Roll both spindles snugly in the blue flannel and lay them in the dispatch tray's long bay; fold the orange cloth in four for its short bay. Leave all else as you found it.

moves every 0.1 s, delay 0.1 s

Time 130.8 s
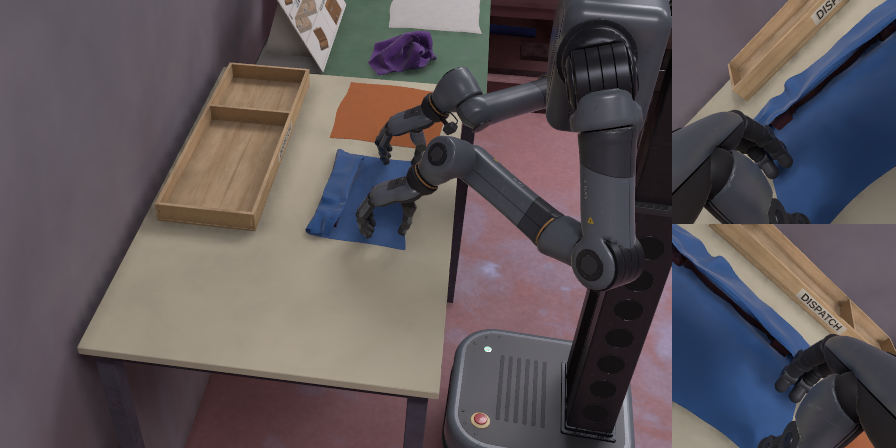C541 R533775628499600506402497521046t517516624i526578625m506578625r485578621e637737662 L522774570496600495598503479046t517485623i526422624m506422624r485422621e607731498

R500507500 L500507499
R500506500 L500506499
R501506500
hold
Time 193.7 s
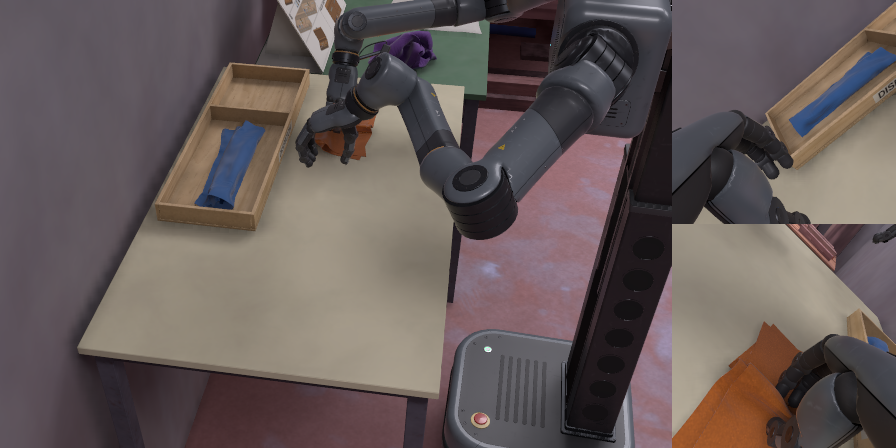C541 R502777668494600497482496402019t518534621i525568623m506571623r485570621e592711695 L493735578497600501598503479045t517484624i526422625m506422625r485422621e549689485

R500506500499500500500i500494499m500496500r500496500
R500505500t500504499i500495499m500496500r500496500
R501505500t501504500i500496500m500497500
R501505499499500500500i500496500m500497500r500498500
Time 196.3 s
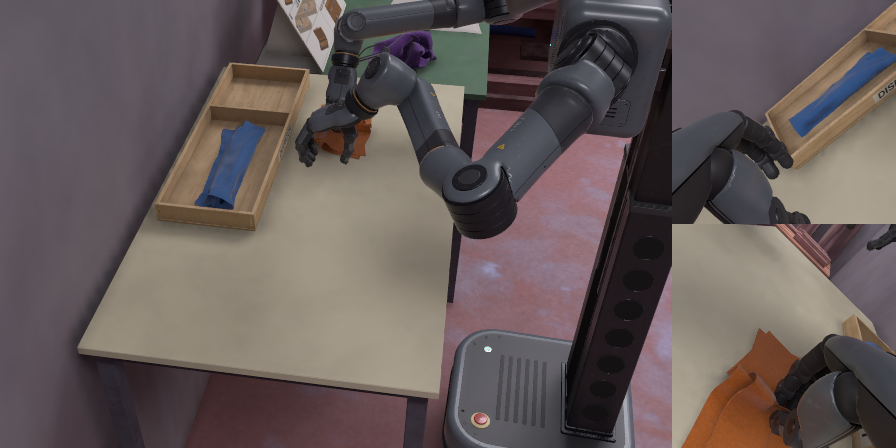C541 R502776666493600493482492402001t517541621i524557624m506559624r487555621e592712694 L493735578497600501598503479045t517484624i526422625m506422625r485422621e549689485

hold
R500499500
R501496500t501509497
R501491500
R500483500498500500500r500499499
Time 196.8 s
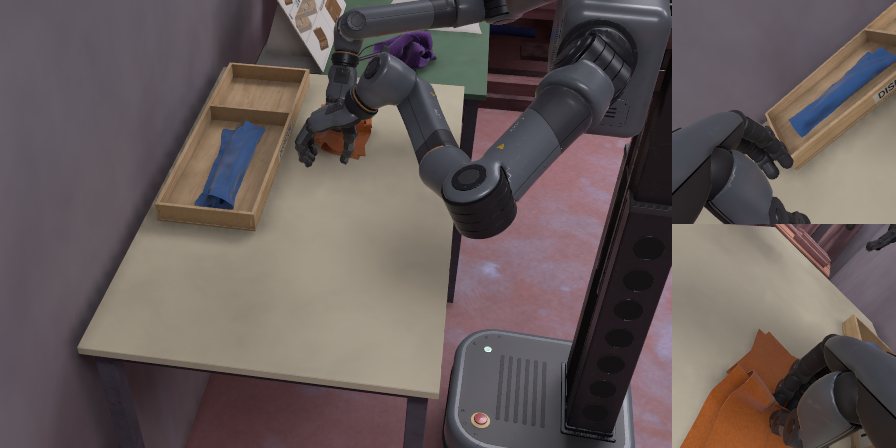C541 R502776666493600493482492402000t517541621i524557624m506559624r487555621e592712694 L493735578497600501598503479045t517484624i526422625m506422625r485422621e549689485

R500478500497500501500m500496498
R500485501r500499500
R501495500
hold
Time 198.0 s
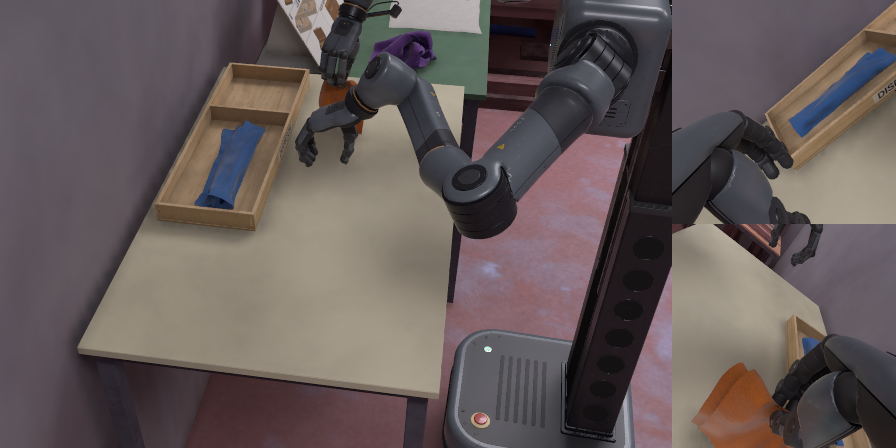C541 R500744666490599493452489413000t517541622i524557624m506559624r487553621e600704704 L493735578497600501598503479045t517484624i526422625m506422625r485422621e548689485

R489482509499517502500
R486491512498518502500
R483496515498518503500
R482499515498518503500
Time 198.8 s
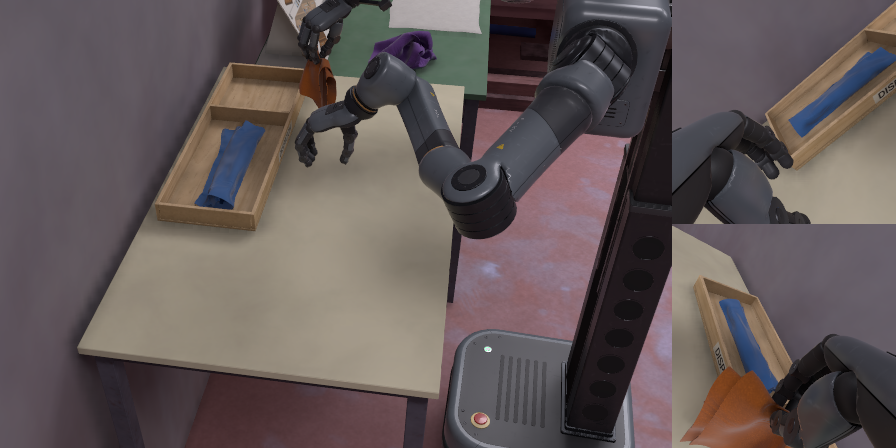C541 R486736677481598495416481450000t517541622i524557624m506559624r487553621e602704704 L493735578497600501598503479045t517484624i526422625m506422625r485422621e548689485

R482498515498518503500
R482498514498518503500
R483498514499518503500
R483498514499518503500
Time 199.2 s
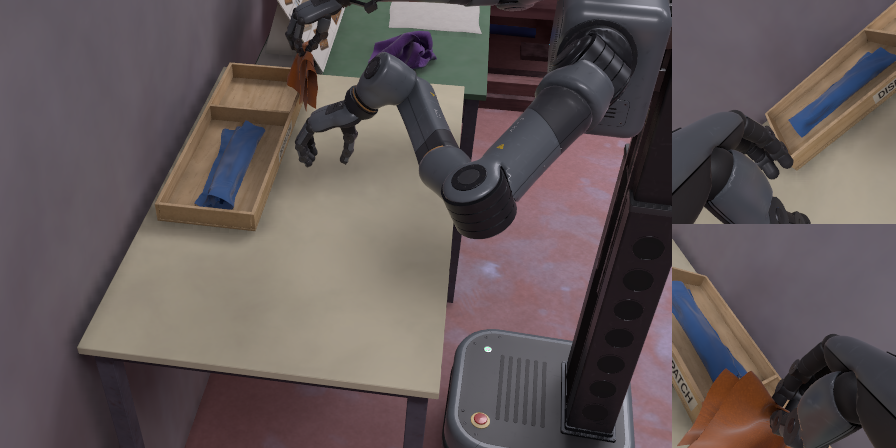C541 R478736684477597498406477475000t517541622i524557624m506559624r487553621e600707702 L493735578497600501598503479045t517484624i526422625m506422625r485422621e548689485

R483499515498518503500
R482499515498518503500
R480499514499517503500
R477499513499514504500
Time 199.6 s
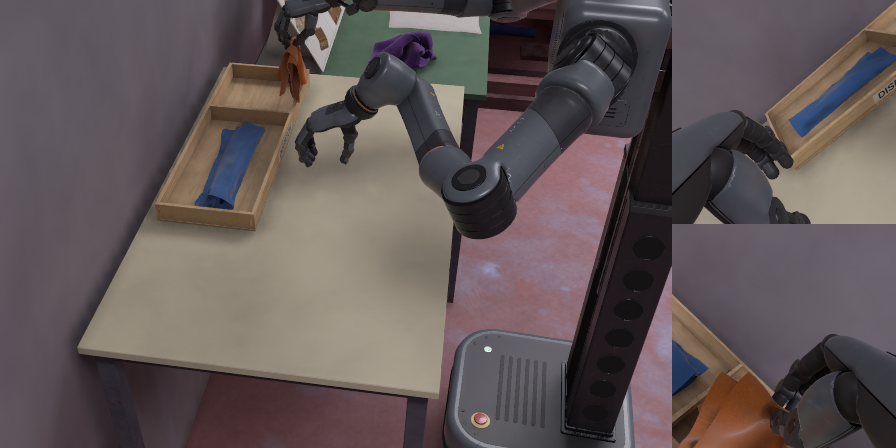C541 R471735691473596502404473501000t517541621i524557624m506559624r487553621e596712697 L493735578497600501598503479045t517484624i526422625m506422625r485422621e548689485

R473501511500511504500
R466504510500507503500
R461506508500503503500
R458506507501501504500
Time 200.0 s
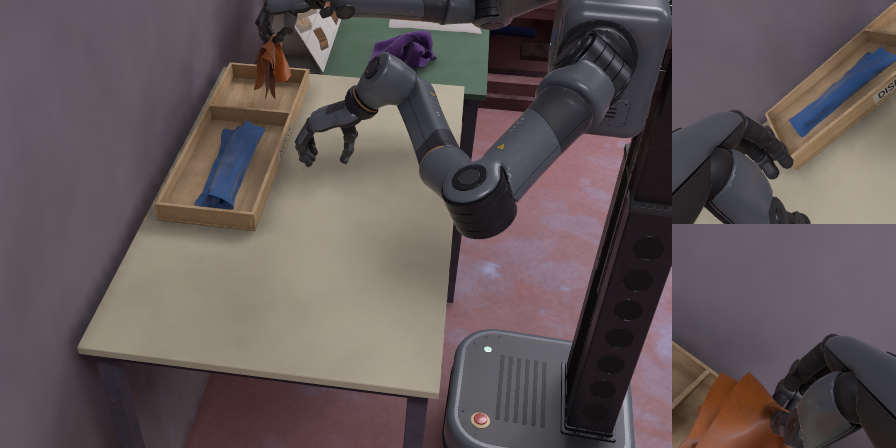C541 R457737696469595504406469515000t517541621i524557624m506559624r487553621e585712690 L493735578497600501598503479045t517484624i526422625m506422625r485422621e548689485

R458506507501500504500
R458507507501500504500
R460506507501500504500
R474503504
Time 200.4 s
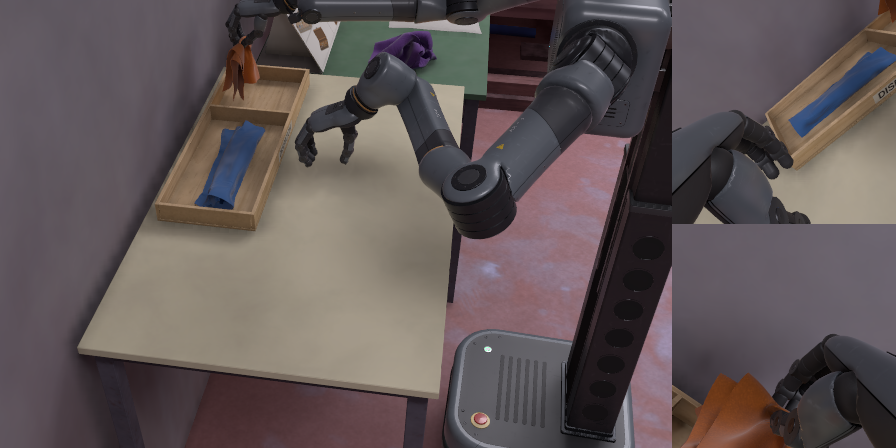C541 R439740699465593505408464516000t517541621i524557624m506559624r487553621e569705681 L493735578497600501598503479045t517484624i526422625m506422625r485422621e548689485

R491500502
hold
hold
hold
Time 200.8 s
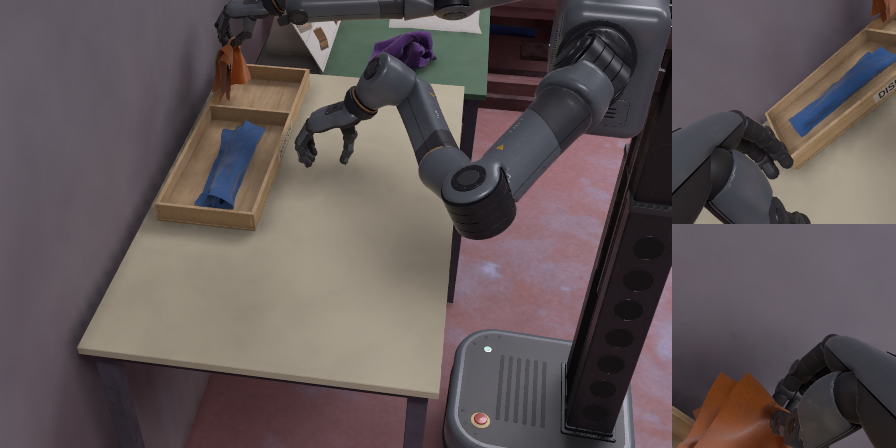C541 R435740699463593506408463515000t517541621i524557624m506559624r487553621e561699675 L493735578497600501598503479045t517484624i526422625m506422625r485422621e548689485

hold
R499500500
R499499500
hold
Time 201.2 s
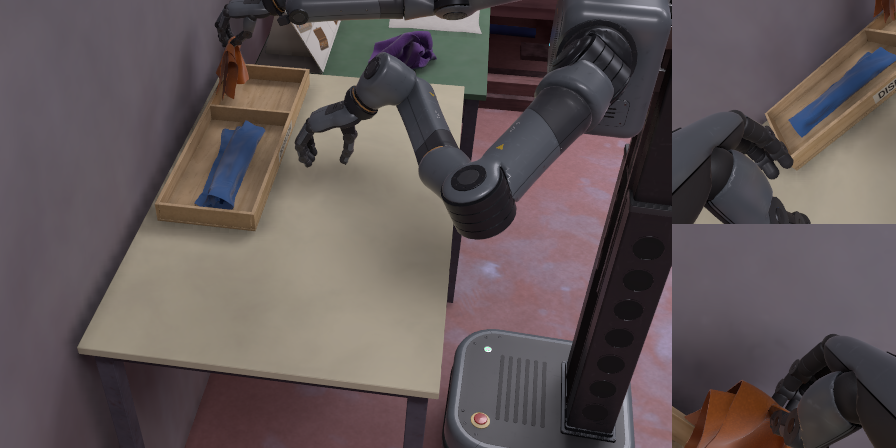C541 R434741700463593506408463515000t517541621i524557624m506559624r487553621e562699675 L493735578497600501598503479045t517484624i526422625m506422625r485422621e548689485

hold
hold
hold
hold
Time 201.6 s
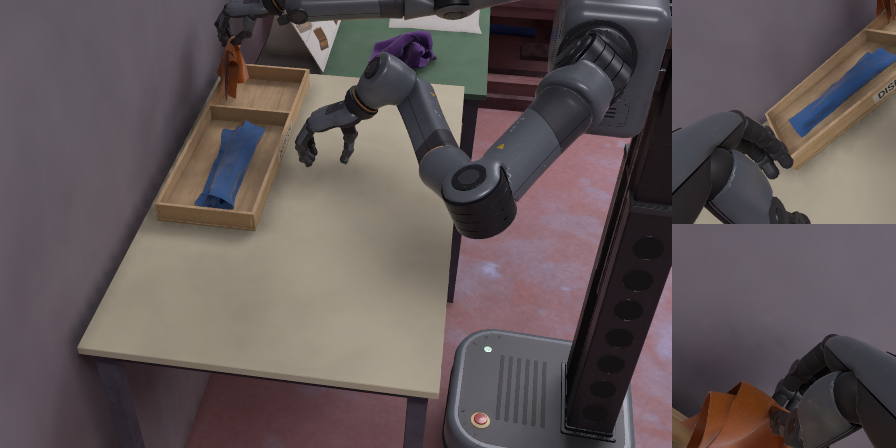C541 R434740700463593506408463515000t517541621i524557624m506559624r487553621e561699675 L493735578497600501598503479045t517484624i526422625m506422625r485422621e548689485

hold
hold
hold
hold
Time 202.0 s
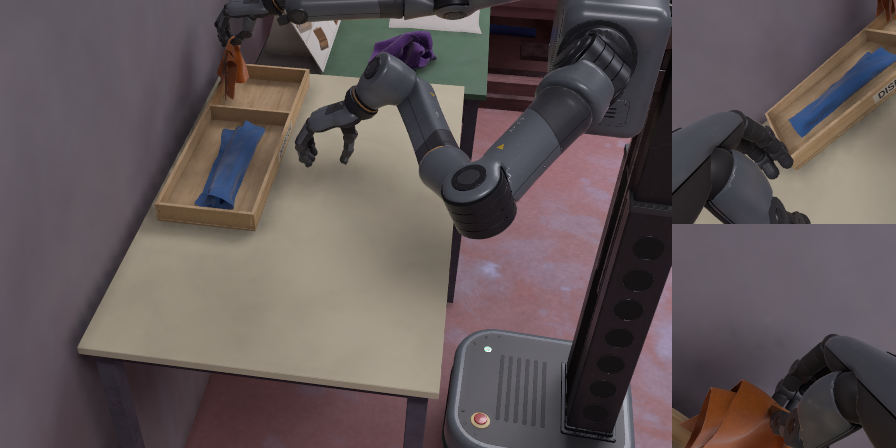C541 R434740700463593506408463515000t517541621i524557624m506559624r487553621e561699675 L493735578497600501598503479045t517484624i526422625m506422625r485422621e548689485

hold
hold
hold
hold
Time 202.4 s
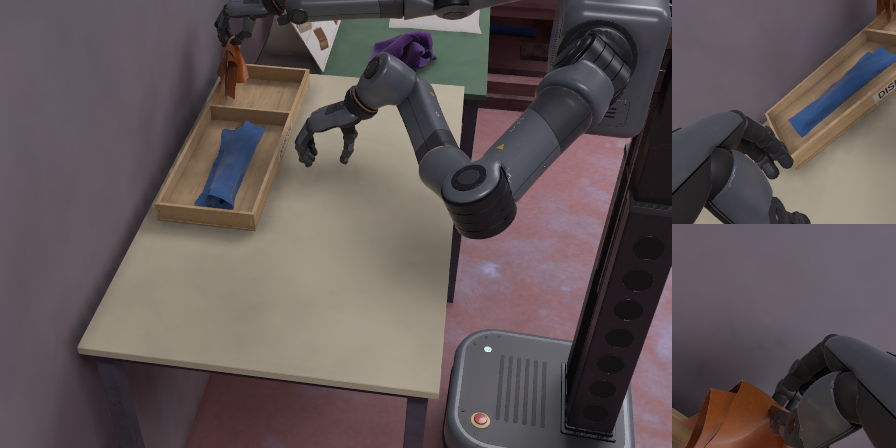C541 R434740700463593506408463515000t517541621i524557624m506559624r487553621e561699675 L493735578497600501598503479045t517484624i526422625m506422625r485422621e548689485

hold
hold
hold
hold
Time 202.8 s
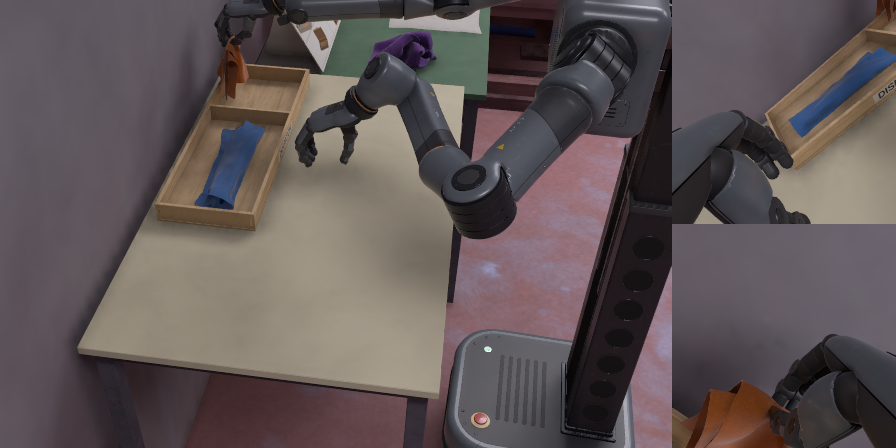C541 R434740700463593506408463515000t517541621i524557624m506559624r487553621e561699675 L493735578497600501598503479045t517484624i526422625m506422625r485422621e548689485

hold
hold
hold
R500502500
R502511500
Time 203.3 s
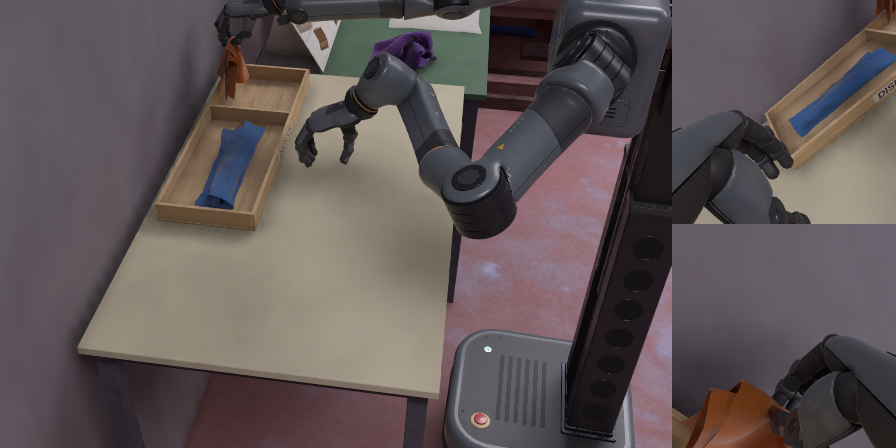C541 R434740700463593506408463515000t517541621i524557624m506559624r487553621e561699675 L493735578497600501598503479045t517484624i526422625m506422625r485422621e548689485

R504522499
R508527499
R512527498
R517525497
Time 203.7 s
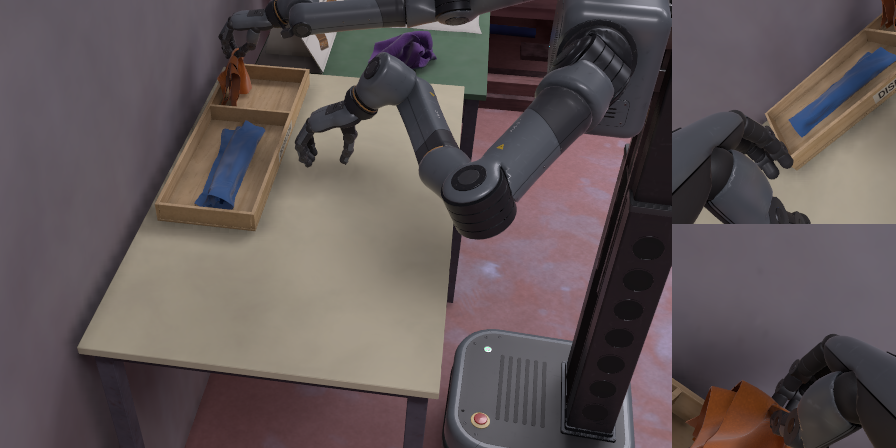C541 R437750699463593506408463515000t517541621i524557624m506559624r487553621e562701674 L493735578497600501598503479045t517484624i526422625m506422625r485422621e548689485

R521523496
R523521496
R524520496
R524520496
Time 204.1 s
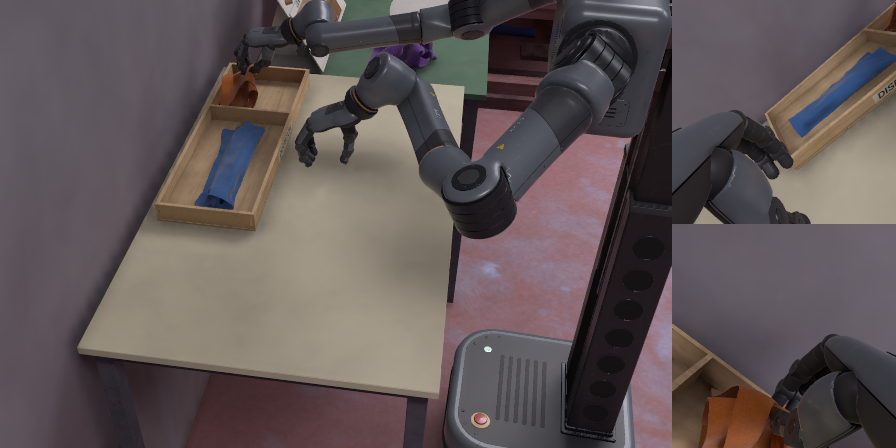C541 R446759698463593506409463515000t517541621i524557624m506559624r487553621e571711676 L493735578497600501598503479045t517484624i526422625m506422625r485422621e548689485

R523520496
R519518496
R515516497
R513515498
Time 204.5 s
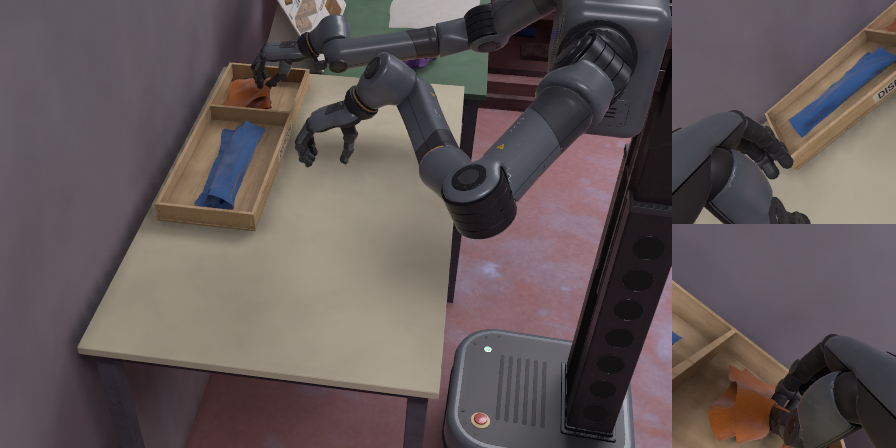C541 R455768696463593506409463515000t517541621i524557624m506559624r487553621e581720677 L493735578497600501598503479045t517484624i526422625m506422625r485422621e548689485

R512514498e511506501
R507509498
hold
hold
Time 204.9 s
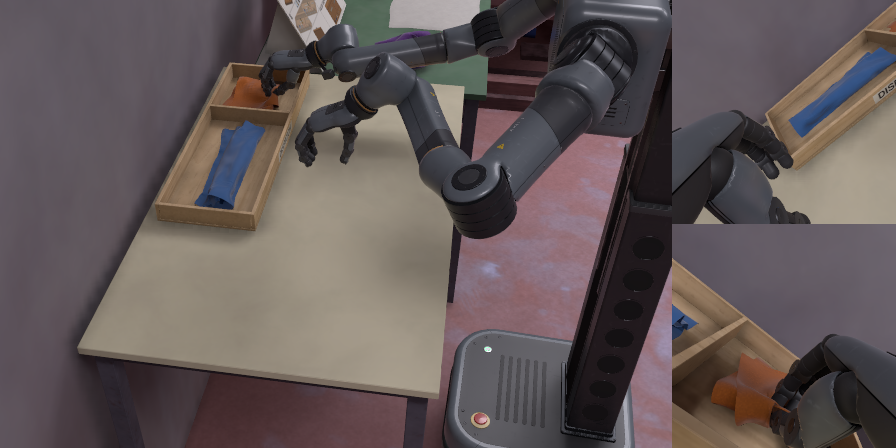C541 R459772696463593506409463515000t517541621i524557624m506559624r487553621e586722677 L493735578497600501598503479045t517484624i526422625m506422625r485422621e548689485

hold
R500500500500500498500
R500500500500500496500t501504499i500497499m500499499r500503500
R500499501499500496500t501494501i500504500m500504500r499509500
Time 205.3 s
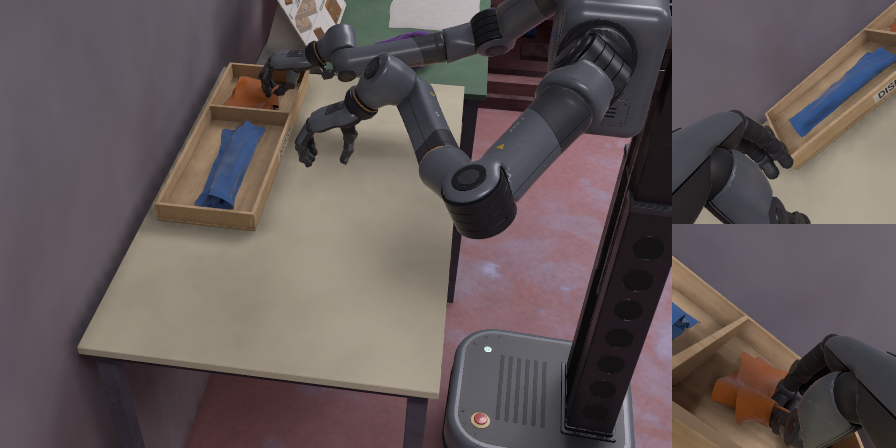C541 R459772696465593506408464515000t517541622i524557624m506559624r487553621e585722677 L493735578497600501598503479045t517484624i526422625m506422625r485422621e548689485

R500499501499500496500t500488502i501509501m500507500r499511500
R500499500499500495500t500486502i501510501r499509500
R500500499500500495500t500491501i501506501r499506500
R500500500500500495500
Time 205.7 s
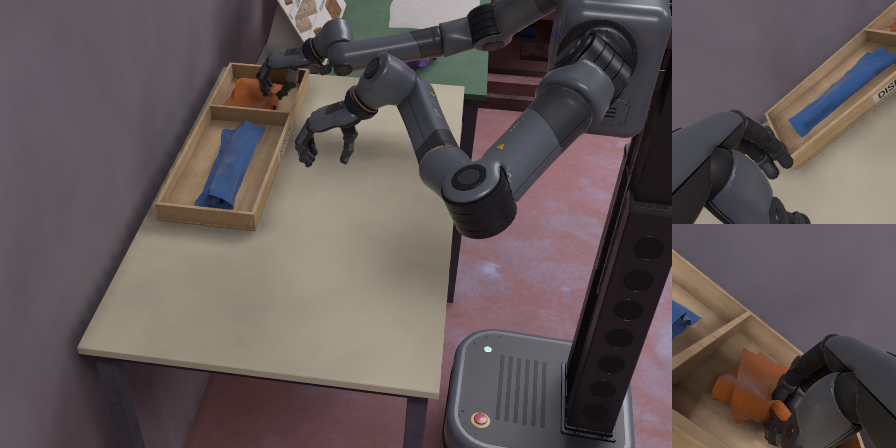C541 R459772696471596505406471516020t517529623i525566625m506565624r486565621e584720679 L493735578497600501598503479045t517484624i526422625m506422625r485422621e548689485

R500497501499500495500t500498500i500501500m500502500r500502500
R500484501499500495500t500493500i501506500m500507500r499507500
R500471500499500494500t500498500i500502500m500503500r500502500
R502465499499500493500t500494500i501506500m500506500r499506500
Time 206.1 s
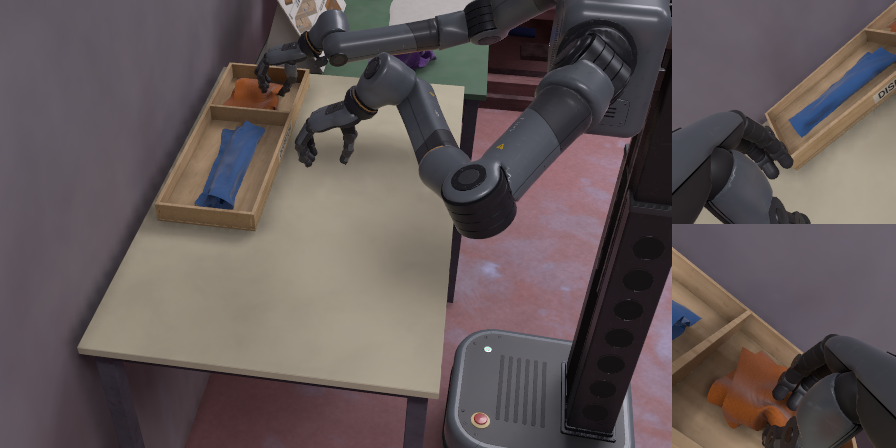C541 R459768696479598504404478516029t517524623i526569625m506570624r485570621e582717681 L493735578497600501598503479045t517484624i526422625m506422625r485422621e548689485

R507465498499500493500t500490500i501510500m500510500r499509500
R519467497499500494500t500485500i501515500m500514500r499513500
R531470495499500494500i501511500r499511500
R537471494499500495500e527499521
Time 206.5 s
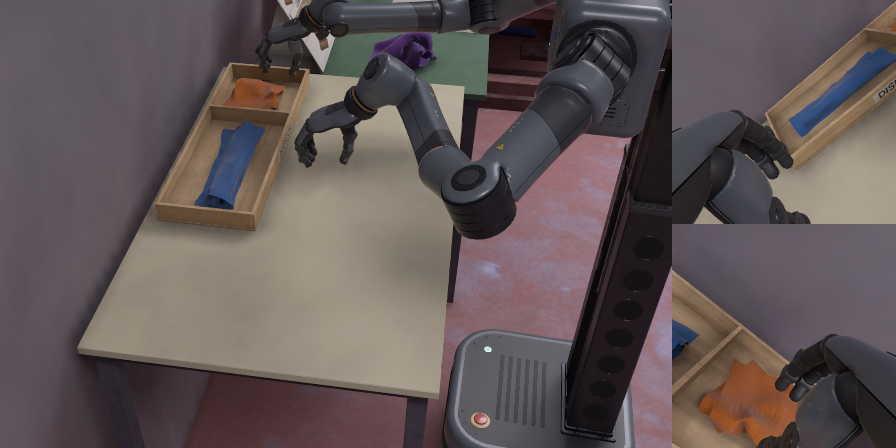C541 R465753694488599502402488516052t517513624i527582625m506582624r484581621e583713687 L493735578497600501598503479045t517484624i526422625m506422625r485422621e549689485

R539470494499500495500
R540471494499500495500
R537474494499500495500
R523484496
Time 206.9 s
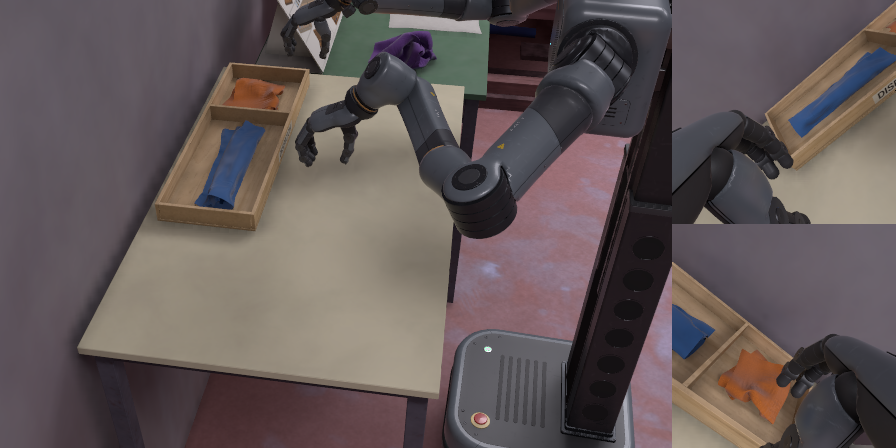C541 R482740692494600502401494516059t517509623i527585625m506585624r484585621e595713695 L493735578497600501598503479045t517484624i526422625m506422625r485422621e548689485

hold
R500500500
hold
hold
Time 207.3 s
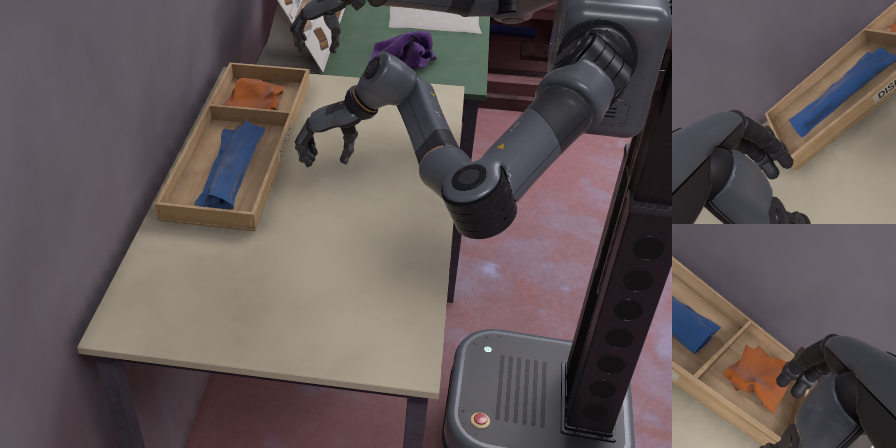C541 R486738691496600501401496516059t517509623i527585625m506585624r484585621e599712697 L493735578497600501598503479045t517484624i526422625m506422625r485422621e548689485

hold
hold
hold
hold
